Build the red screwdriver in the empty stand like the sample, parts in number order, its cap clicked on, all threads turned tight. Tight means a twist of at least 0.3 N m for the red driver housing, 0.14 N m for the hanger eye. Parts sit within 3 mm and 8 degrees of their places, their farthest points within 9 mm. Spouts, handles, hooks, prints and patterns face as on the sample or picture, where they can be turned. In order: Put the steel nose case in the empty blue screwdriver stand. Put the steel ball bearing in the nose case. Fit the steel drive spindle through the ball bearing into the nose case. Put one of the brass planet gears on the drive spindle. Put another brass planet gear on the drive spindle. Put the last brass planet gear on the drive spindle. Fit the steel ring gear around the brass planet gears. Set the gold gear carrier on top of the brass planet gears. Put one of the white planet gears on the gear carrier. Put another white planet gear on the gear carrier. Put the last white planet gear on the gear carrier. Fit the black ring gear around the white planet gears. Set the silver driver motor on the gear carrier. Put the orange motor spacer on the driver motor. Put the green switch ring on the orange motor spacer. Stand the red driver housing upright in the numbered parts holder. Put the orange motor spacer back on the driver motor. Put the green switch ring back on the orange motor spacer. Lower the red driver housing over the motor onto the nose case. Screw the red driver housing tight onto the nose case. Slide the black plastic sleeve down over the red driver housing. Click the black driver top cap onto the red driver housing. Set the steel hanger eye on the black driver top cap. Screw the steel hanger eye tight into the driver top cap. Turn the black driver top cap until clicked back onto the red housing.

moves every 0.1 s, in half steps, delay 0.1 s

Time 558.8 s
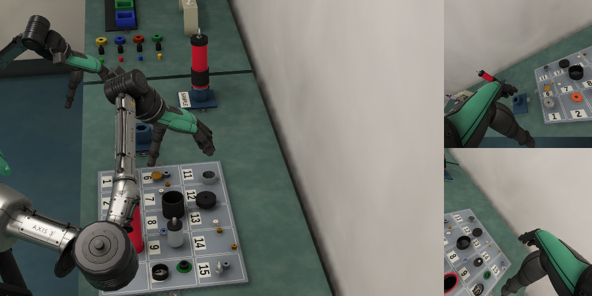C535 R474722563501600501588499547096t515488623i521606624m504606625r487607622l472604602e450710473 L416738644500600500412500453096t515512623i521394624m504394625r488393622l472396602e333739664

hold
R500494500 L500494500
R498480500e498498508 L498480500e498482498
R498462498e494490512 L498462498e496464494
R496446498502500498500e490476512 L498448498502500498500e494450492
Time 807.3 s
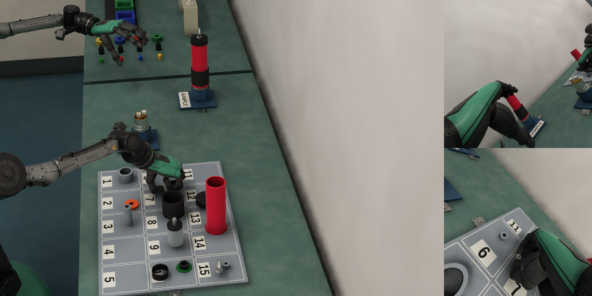C535 R462798627500600500591500540003t517533606i519559608m506543574r490540566l478539559e381733557 L428759745564571469436571530096t515512623i521394624m504394625r488393622l472396602e319728720

Rt500500499i500499499
Rt500501498i500499498m500500498r500501498l501501498
Rt501503498i501497498m500500497r500500497
Rm500500497r500500497l501500497
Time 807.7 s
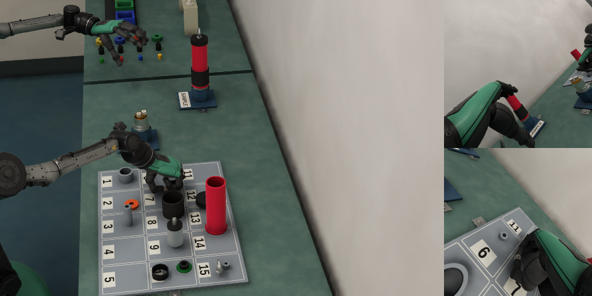C535 R462798627500600500591500540002t517533606i518557608m506544574r490540565l479539559e381733557 L428759745564571469436571530096t515512623i521394624m504394625r488393622l472396602e319728720

Rt500502500m500500497r500500497l500500498
Rm500500497l500500498
Rr500501498
R500496500
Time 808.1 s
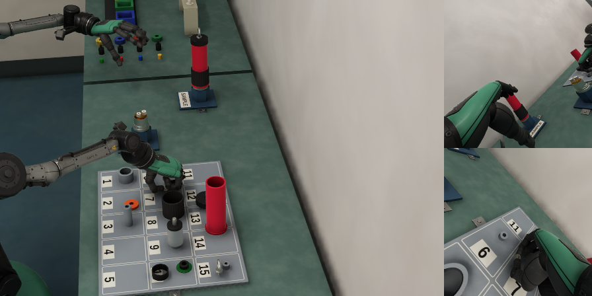C535 R462798627500600500591500540001t518534606i519557608m507544569r490540562l479540556e381733557 L428759745564570469436571530096t515512623i521394624m504394625r488393622l472396602e319728720

R500482502
R496462508
R489444532500496500500
R478436559500492500500
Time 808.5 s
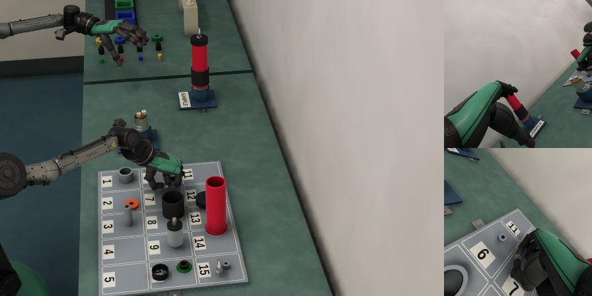C535 R462794628500600500591500540001t517534606i519557608m507544568r490541561l479540555e381733557 L428759745564571469436571530096t515512623i521394624m504394625r488393622l472396602e319728720

R471438581500490500500
R467446591500488500500
R466452595500488500500e520504551
R464456597500486502500
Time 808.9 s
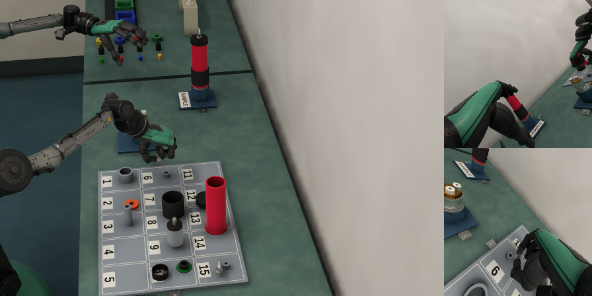C535 R457782643500600500589500546001t517534606i519557608m507544568r490541561l479540555e383734563 L428759745564571469436571530096t515512623i521394624m504394625r488393622l472396602e319728720

R464458599500486502500
R464460599500486500500
R464464599500488500500
R464468599500488500500
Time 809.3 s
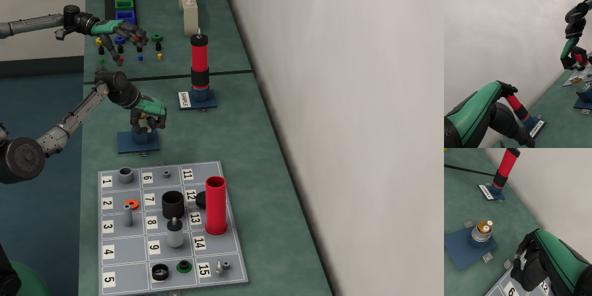C535 R449773663500600500584500555001t517534606i519557608m507544568r490541561l479540555e387734575 L428759745564571469436571530096t515512623i521394624m504394625r488393622l472396602e319728720

R464478597502486500500
R467490591500488500500
R478510563500492500500
R487524532
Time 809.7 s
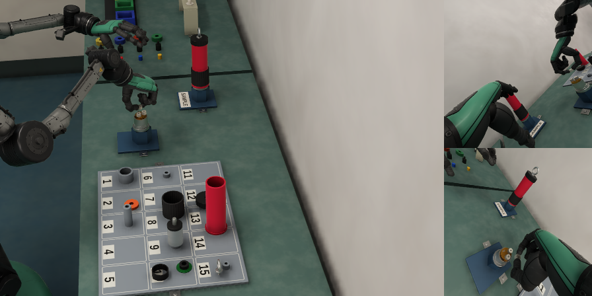C535 R442769683500600499579501562001t517534606i519557608m507544568r490541561l479540555e388734590 L428759745564571469436571530096t515512623i521394624m504394625r488393622l472396602e319728720

R496522508
R498508500
hold
hold
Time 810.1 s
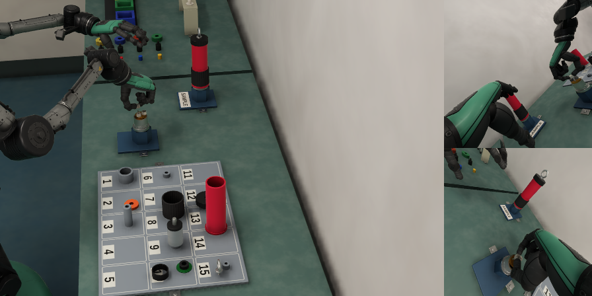C535 R440772687500600499578501563001t517534606i519557608m507544568r490541561l479540555e388734594 L428759745564571469436571530096t515512623i521394624m504394625r488393622l472396602e319728720

R500500500
hold
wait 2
R502504500
R502510500
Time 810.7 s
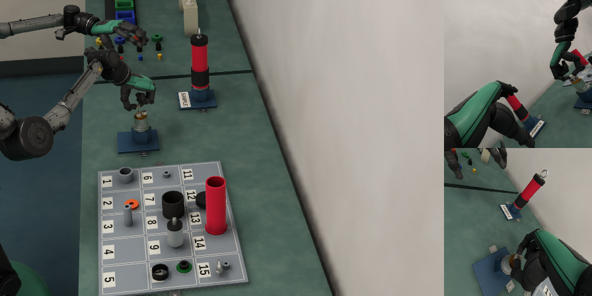C535 R440772687500600499578501563001t517534606i519557608m507544568r490541561l479540555e388734593 L428759745564571469436571530096t515512623i521394624m504394625r488393622l472396602e319728720

R502510500
R500510500
R500508500
R500508500
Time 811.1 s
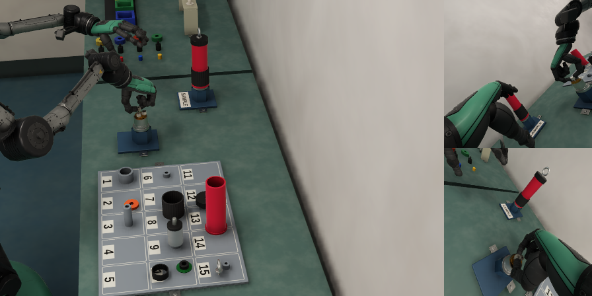C535 R441774687500600499578501563001t517534606i519557608m507544568r490541561l479540555e387734594 L428759745564571469436571530096t515512623i521394624m504394625r488393622l472396602e319728720

hold
hold
hold
hold
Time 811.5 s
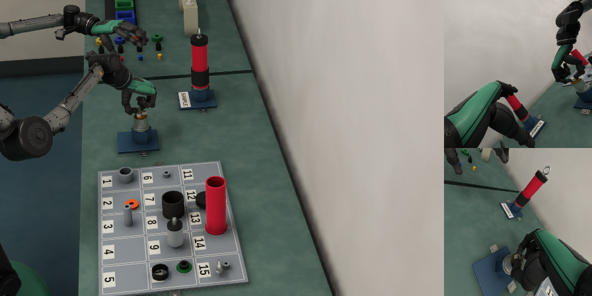C535 R441775687500600499578501563001t517534606i519557608m507544568r490541561l479540555e387734594 L428759745564570469436571530096t515512623i521394624m504394625r488393622l472396602e319728720

hold
hold
hold
R500504500
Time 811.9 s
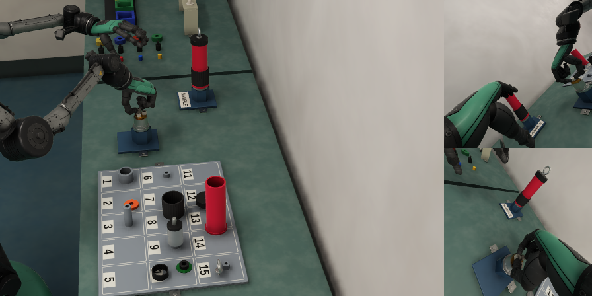C535 R441775687500600499578501563001t517534606i519557608m507544568r490541561l479540555e387734594 L428759745564571469436571530096t515512623i521394624m504394625r488393622l472396602e319728720

R500506500
hold
hold
R500500500
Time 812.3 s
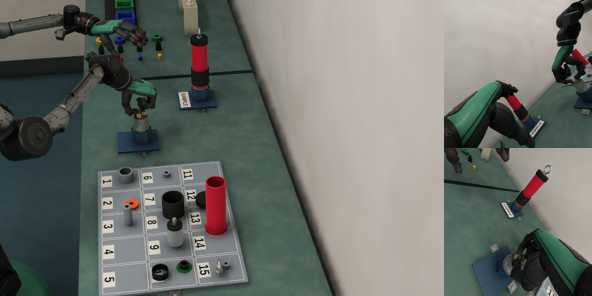C535 R441776687500600499578501563001t517534606i519557608m507544568r490541561l479540555e387734594 L428759745564571469436571530096t515512623i521394624m504394625r488393622l472396602e319728720

hold
Rt501502499i500498499
Rt500501500i500499500
Rt500499500i500501500
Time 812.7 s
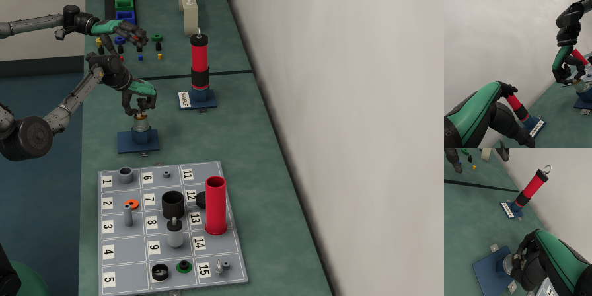C535 R441776687500600499578501563001t518534606i519557608m507544568r490541561l479540555e387734594 L428759745564571469436571530096t515512623i521394624m504394625r488393622l472396602e319728720

Ri500501500
Rt500498500i500502500
Rt500497500i500502499
Rt500496500i500503500
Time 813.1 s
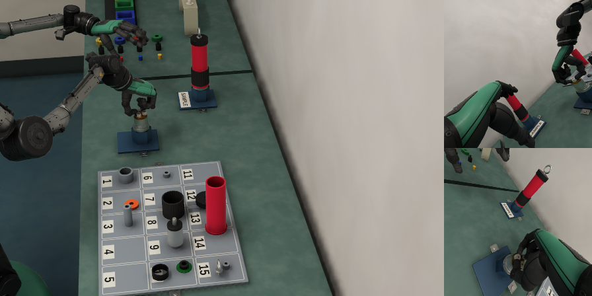C535 R441776687500600499578501563004t518532606i519559608m507544568r490541561l479540555e387734594 L428759745564571469436571530096t515512623i521394624m504394625r488393622l472396602e319728720

Rt500499500i499504500m500500502r500500502l500500502
Rm500500504r500499503
Rm500500504r500499503l500499502
Rm500500503r500500502l500500502
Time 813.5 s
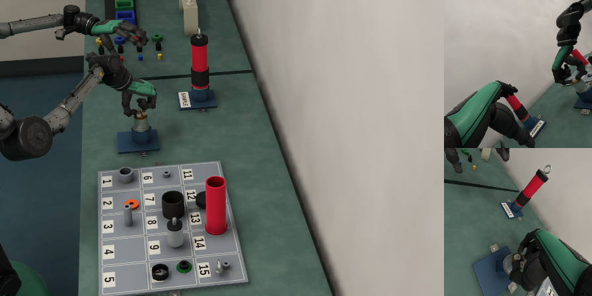C535 R441776687500600499578501563008t518530607i518563608m507543571r490540563l478540557e387734594 L428759745564571469436571530096t515512623i521394624m504394625r488393622l472396602e319728720

Rm500500502r500500502
Rr500500502l501500502
R500498498
R500480498
R500460500
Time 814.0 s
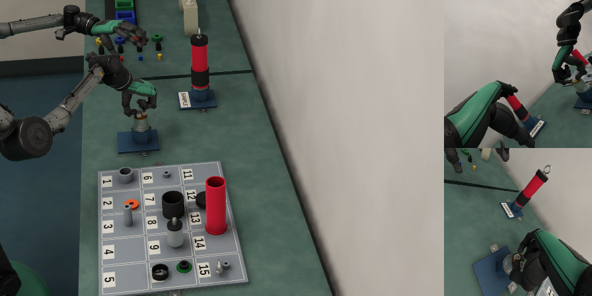C535 R441776687500600499578501563008t518530607i518563608m507543574r490540566l479539560e387734594 L428759745564570469436571530096t515512623i521394624m504394625r488393622l472396602e319728720

R500450502
R498454500
R498470500
hold
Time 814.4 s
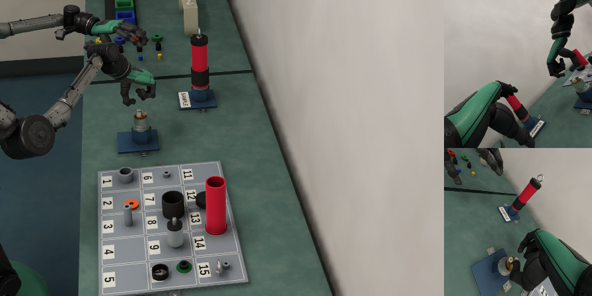C535 R441767687500600500578500563008t518530607i518563608m507543574r490540566l479539560e388733594 L428759745564570469436571530096t515512623i521394624m504394625r488393622l472396602e319728720

R500498500
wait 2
Rt500498504i499503505m499500504
Rt500488513i499515514m499502519
Rt500476517i501529516m498521540
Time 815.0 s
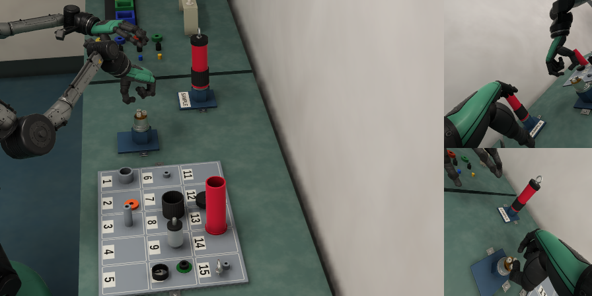C535 R441766687500600499578501563009t518530608i517564610m506543575r490540566l479539560e389733594 L428759745564570469436571530096t515512623i521394624m504394625r488393622l472396602e319728720

Rt501467512i505535509m498554544
Rt498471503i505522502m501553528
Rt497483499i505509499m502539508
Rt497492498i503504499m502517500
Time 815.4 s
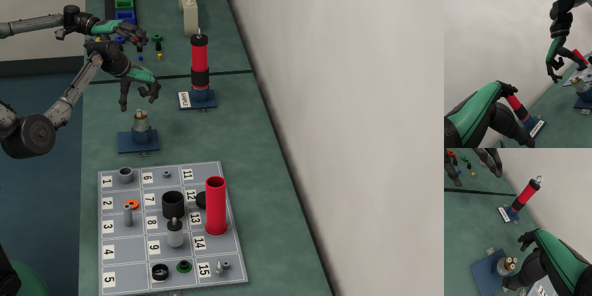C535 R441766687500600499578501563085t518496625i521602625m504589625r490540566l479539560e389733594 L428759745564571469436571530096t515512623i521394624m504394625r488393622l472396602e319728720

Ri502503499
hold
hold
R502482488500502500500t500508502i500494501m500497500
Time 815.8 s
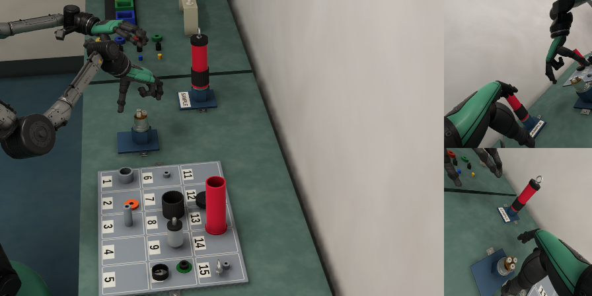C535 R441766687500600499578501563096t515488623i524606624m506606625r490540566l479539560e389733594 L428759745564571469436571530096t515512623i521394624m504394625r488393622l472396602e319728720

R505468470500506500500t500514502i500488501m500491500e509498476
R512468436500516500500t500516501i500485501m500487500
R515478407500524500500t500512500i500488500m500487500
R518488389500528500500t500510500i500488500m500488500
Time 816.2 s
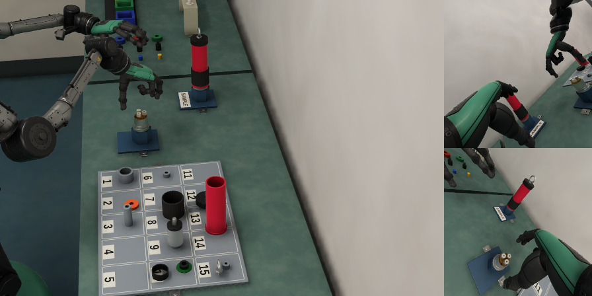C535 R442762681500600500581500559079t515501625i524593625m506597625r490540566l479539560e390733589 L428759745564570469436571530096t515512623i521394624m504394625r488393622l472396602e319728720

R518496385500528500500t500507500i500488500m500488500
R518504385498528500500t500506500i500495500m500489500
R518506387498528500500t500504500i500496500m500495500
R518508387498530500500t500503500m500496500
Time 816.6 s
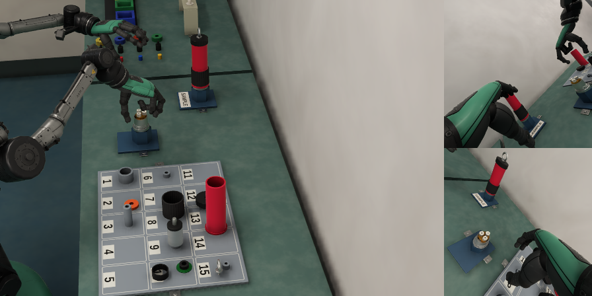C535 R445760658500600500591500542054t515511624i524580625m506581625r490540566l479539560e386735573 L428759745564570469436571530096t515512623i521394624m504394625r488393622l472396602e319728720

R518508385500530500500t500499500i500499500m500499500
R518508385500528500500t500503500i500498500m500497500r500500499l500500499
R518506387498528500500t500502500i500499500m500499500r499500500l499500500e475484431
R520506387498528500500t500503500i500498500m500499500r500500499l500500499e476482435
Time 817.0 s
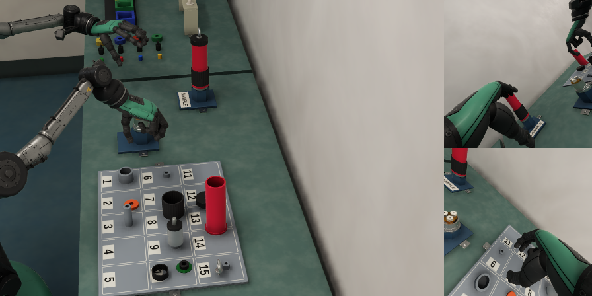C535 R449762635500600501597500523050t515513625i524578625m506578625r490540566l479539560e380734558 L428759745564570469436571530096t515512623i521394624m504394625r488393622l472396602e319728720

R520506387498530500500t500501500i500501500m500501500r500500501l500500501e472482439
R518508389500528500500i500501500l501500500
R518506389500528500500
R518506387498528500500
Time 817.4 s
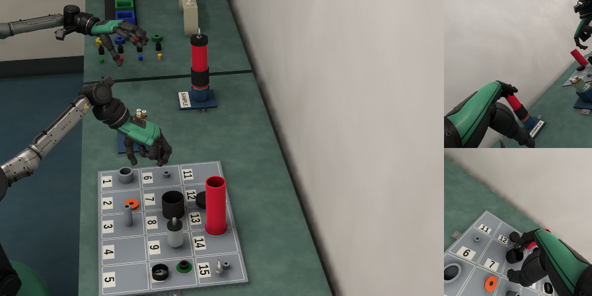C535 R453763611500600500600500502047t515516625i524578625m506578625r490540566l479539560e374730545 L428759745564570469436571530096t515512623i521394624m504394625r488393622l472396602e319728720

R518506387498530500500
R518508387498530500500
R518508387498528500500
R518510389500528500500
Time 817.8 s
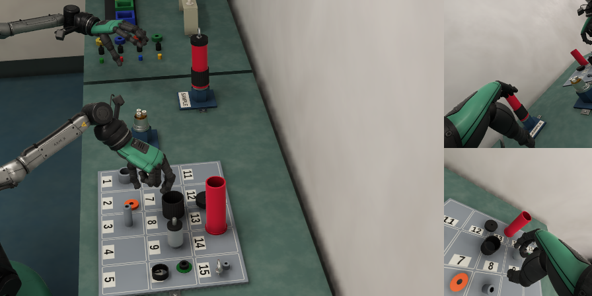C535 R457765588500600500598500482047t515516625i524578625m506578625r490540566l479539559e366727537 L428759745564570469436571530096t515512623i521394624m504394625r488393622l472396602e319728720

R518516391500528500500e477490483
R518528395498528500500e481492487
R516542401498526500500
R513562419498520500500
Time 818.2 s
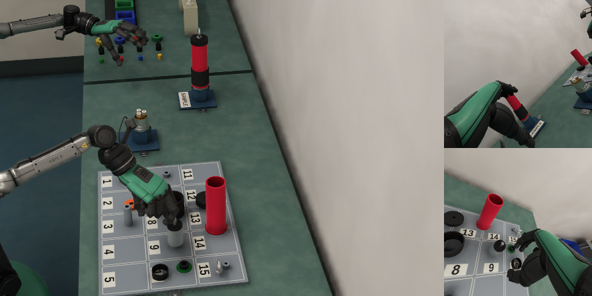C535 R460768566500600501593500463047t515516625i524578625m506578625r490540566l479539559e361725534 L428759745564570469436571530096t515512623i521394624m504394625r488393622l472396602e319728720

R510576442500514500500
R505568468500508498500
R502552488
R500526498
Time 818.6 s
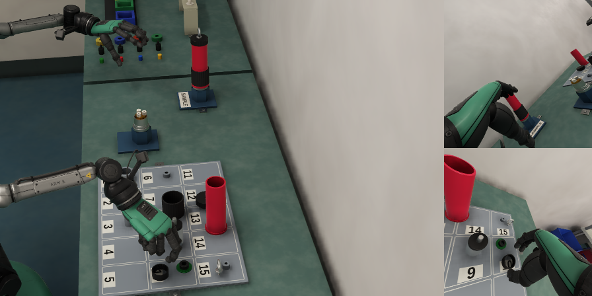C535 R462782553500600501588501453047t515516625i524578625m506578625r490540566l479539559e359727536 L428759745564571469436571530096t515512623i521394624m504394625r488393622l472396602e319728720

R500510500498500500500
hold
hold
hold
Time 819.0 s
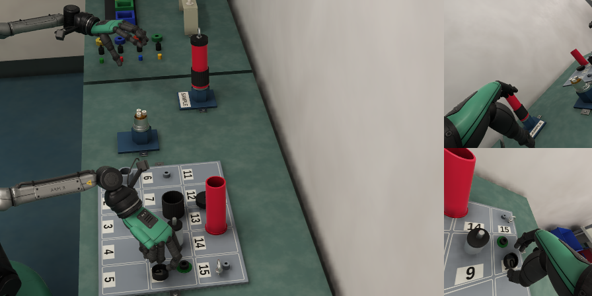C535 R462786552500600500588500452047t515516625i524578625m506578625r490540566l479539559e359728537 L428759745564571469436571530096t515512623i521394624m504394625r488393622l472396602e319728720

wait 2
R502512496
R506524494
R504532494500502500500
R502528498
R500518500
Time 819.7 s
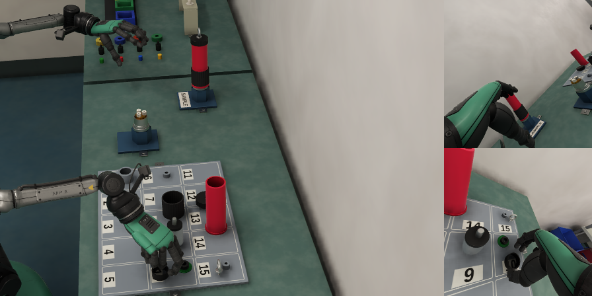C535 R463790551500600500588500452047t515516625i524578625m506578625r490540566l479539559e360729538 L428759745564571469436571530096t515512623i521394624m504394625r488393622l472396602e319728720

hold
hold
hold
Rt500505500i500495500m500495500
hold
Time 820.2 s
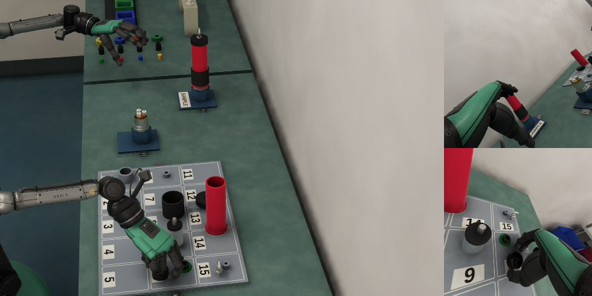C535 R463792551500600500588500452047t515516625i524578625m506578625r490540566l479539559e360730539 L428759745564570469436571530096t515512623i521394624m504394625r488393622l472396602e319728720

Rt500505500i500495500m500495500
Rt500504500i500495500m500495500
Rt500504500i500495500m500495500
Rt500499500i500495500m501500500
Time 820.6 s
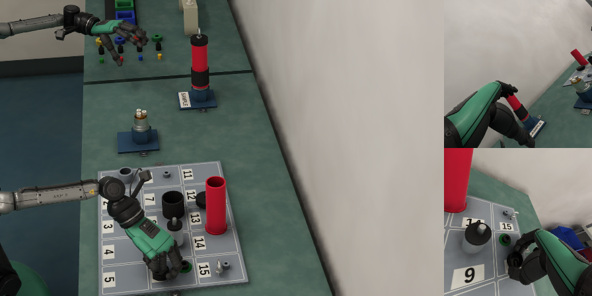C535 R463792551500600500588500452035t515521625i524571625m506572625r490540566l479539559e360730539 L428759745564571469436571530096t515512623i521394624m504394625r488393622l472396602e319728720

Ri500495500m500501500
Rt500503499i500499499m500498499
Rt501510498i500499499m500496499r500500498l500500499
Rm500496499r500500497l500500497
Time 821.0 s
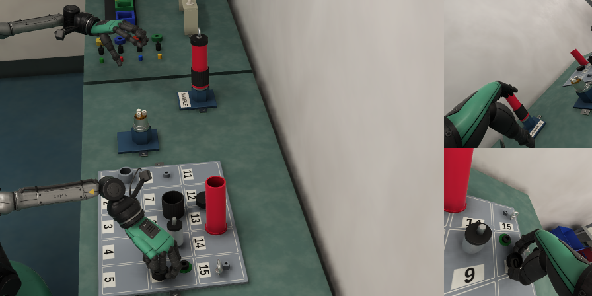C535 R463792551500600500588500452034t515520625i524567626m506571625r490540566l479539559e360730539 L428759745564571469436571530096t515512623i521394624m504394625r488393622l472396602e319728720

Rt500507499i499497500r500500497
Rt500507499m500496499r500500497l501500497
Rt500508499i499495499m500495499r500500497
Rt501509499r500500497l501501498
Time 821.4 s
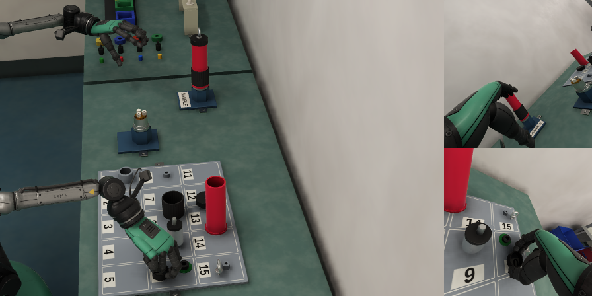C535 R463792551500600500588500452032t515522624i524568626m506571625r490540563l479539556e360730539 L428759745564571469436571530096t515512623i521394624m504394625r488393622l472396602e319728720

Rr500500497l500501498
R500490500l500500498
R500472500r500501497l500500498e501490486
R500448504500498500500
